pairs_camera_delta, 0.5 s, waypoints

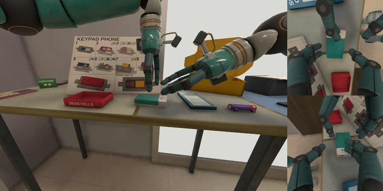R 67 -23 271, -84 41 35, 23 -31 92, 49, tips 0 -34 145, 12 32 147, -12 32 147. L 27 -40 313, 5 95 30, -24 30 -92, 70, tips 0 44 146, 12 -42 147, -12 -42 147. Base. Head 4 18. Camera 133, 0 -95 -32

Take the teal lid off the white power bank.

R: position x=-8 y=+34 z=+15 rotation rx=+0.0 ry=+0.0 rz=+0.1 grip=+1 thumb thumb_x=+0 thumb_y=+0 thumb_z=+0 index index_x=+0 index_y=+0 index_z=+0 middle middle_x=+0 middle_y=+0 middle_z=+0 | L: position x=+0 y=+45 z=+13 rotation rx=-0.1 ry=+0.0 rz=-0.1 grip=+1 thumb thumb_x=+0 thumb_y=+0 thumb_z=+0 index index_x=+0 index_y=+0 index_z=+0 middle middle_x=+0 middle_y=+0 middle_z=+0 | base forward=+0 left=+0 turn_left=+0.0
